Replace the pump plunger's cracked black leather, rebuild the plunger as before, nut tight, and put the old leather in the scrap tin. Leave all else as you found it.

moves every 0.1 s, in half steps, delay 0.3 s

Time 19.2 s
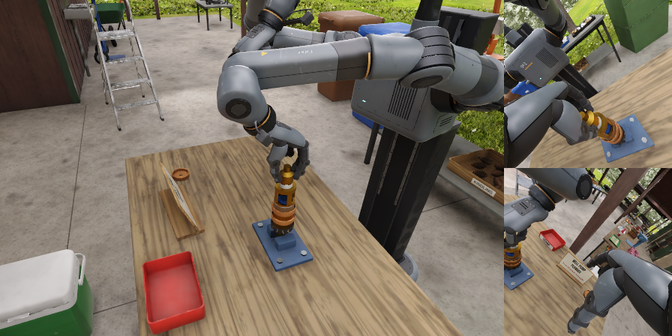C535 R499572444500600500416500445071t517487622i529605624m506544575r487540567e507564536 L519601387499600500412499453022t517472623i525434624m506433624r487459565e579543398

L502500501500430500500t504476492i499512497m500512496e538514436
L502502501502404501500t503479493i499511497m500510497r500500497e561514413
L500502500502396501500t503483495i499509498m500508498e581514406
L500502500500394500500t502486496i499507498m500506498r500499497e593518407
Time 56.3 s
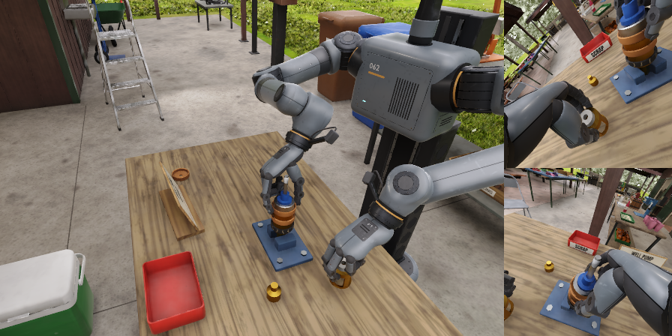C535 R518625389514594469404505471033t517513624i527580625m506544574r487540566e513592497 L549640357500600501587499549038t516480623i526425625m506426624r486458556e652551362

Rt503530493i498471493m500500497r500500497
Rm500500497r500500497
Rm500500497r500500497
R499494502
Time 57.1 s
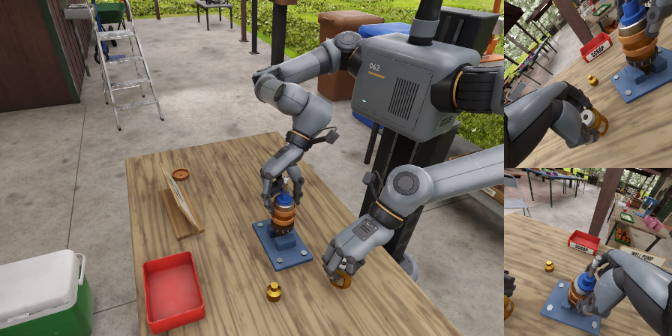C535 R518624389514594469404505471031t514515623i527580625m506544567r487541559e513591497 L549640357500600501587499549038t516480623i526425625m506426624r486458556e652551362

R499408504
R499408504m500501499r500501499e499468487
R499412502e499468489
R501422511
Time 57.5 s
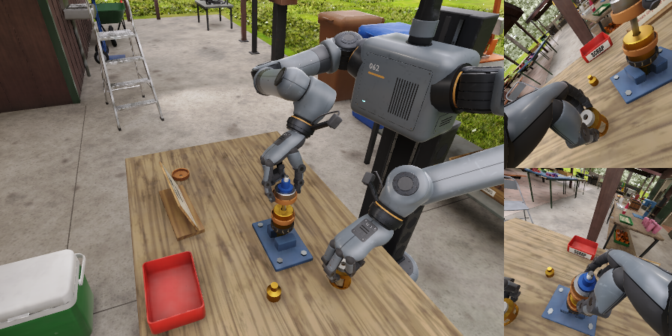C535 R518611388514594469404505471031t514514624i527579625m506544564r487542557e512585495 L549640357500600501587499549038t516480623i526425625m506426624r486458556e652551362

R502432523
R504452547
R509478573500498500500
R508506587
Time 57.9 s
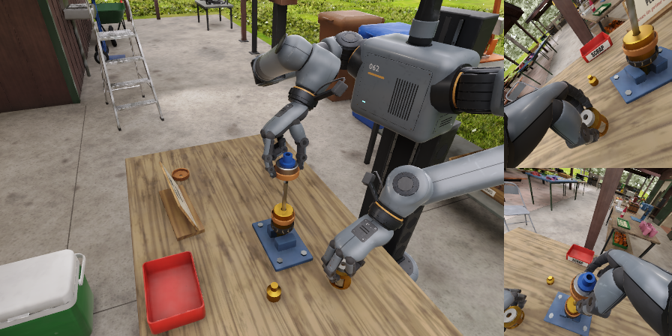C535 R517597389514594469404505471032t515514624i527580625m506545564r486542557e512580494 L549640357500600501587499549038t516480623i526425625m506426624r486458556e652551362

R507536589501498498500
R508564579502496499500e491546580
R506582564t507530493i497470492
R505592551500496500500
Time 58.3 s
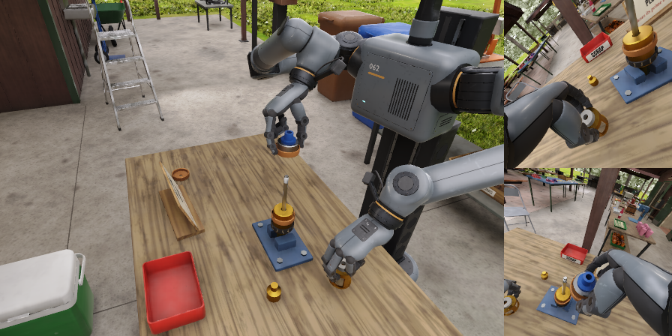C535 R519596407514594468405505470032t515514624i527580625m506545564r486542557e507580509 L549640357500600501587499549038t516480623i526425625m506426624r486458556e652551362

R505596543
R506598541
R504594538502498501500e515542554
R503590534e516540548
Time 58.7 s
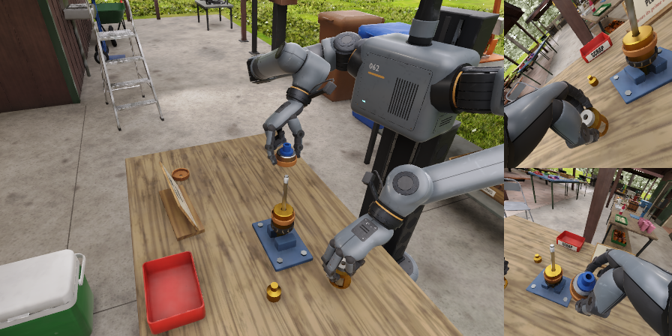C535 R520615419515594469405505468032t516514624i527580625m506545564r486542557e508590524 L549640357500600501587499549038t516480623i526425625m506426624r486458556e652551362

R502584530500498500500e517532544
R504580524e515526535
R504576518500498500500e514522526
R503568511
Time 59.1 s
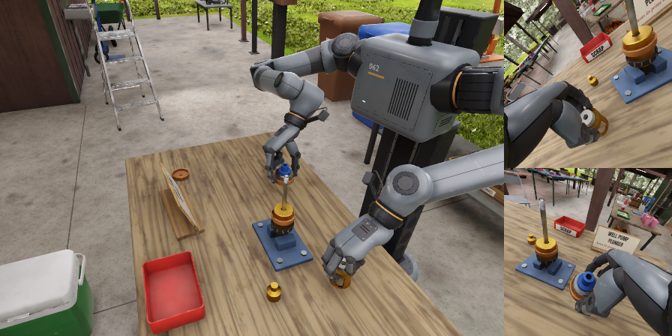C535 R521635426515594470406505466032t516514624i527580625m506545564r486542557e511598534 L549640357500600501587499549038t516480623i526425625m506426624r486458556e652551362

R500554506
R501538502
R500520500
R500514500t503516498i499485498
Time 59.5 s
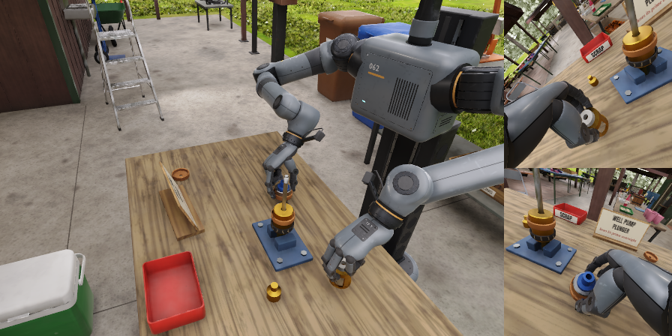C535 R522650429516594470406505465032t516514624i527580625m506545564r486542557e514603538 L549640357500600501587499549038t516480623i526425625m506426624r486458556e652551362

R500506500t500501500i500499500
R502500501t500499500i500501500
Rt500499500i500502500
Rt500499500i500502500
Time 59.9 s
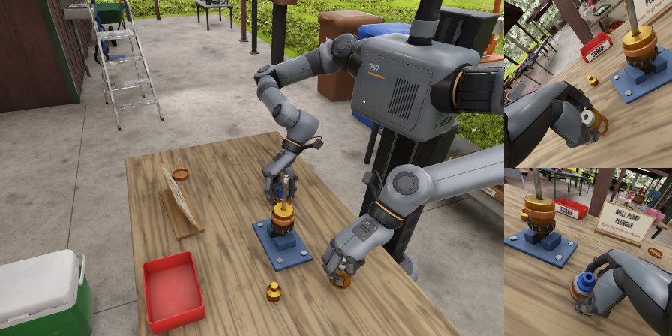C535 R522654428516594470406504465033t516513624i527580625m506545564r486542557e515604538 L549639357500600501587499549038t516480623i526425625m506426624r486458556e652551362

Rt500498500i500503500
Rt501491500i501509500m500499504r500499504
Rt501490499i501512499m500500506r500498506
Rt501493499i501511499m500500506r500498507
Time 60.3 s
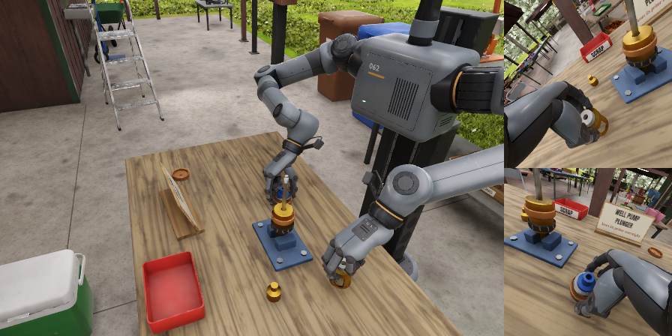C535 R522654428516594470406505465037t516511624i527582625m506545564r486542557e515604538 L549640357500600501587499549038t516480623i526425625m506426624r486458556e652551362

R499498502t500498500i500504500m500500506r500499506
R499486502i500497500m500499505
R500472500i499495500m500499504r500500503
R502452501t500501500
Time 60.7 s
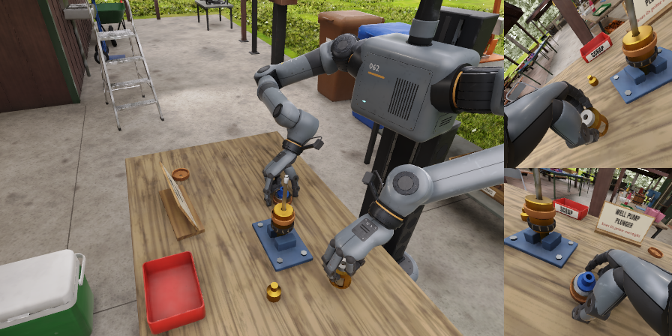C535 R522654428516594470406505465051t517502623i528594625m506545570r487540564e515604538 L549640357500600501587499549038t516480623i526425625m506426624r486458556e652551362

R501438498i500498500
R494436484
R488444468501502498500
R478452442501504498500
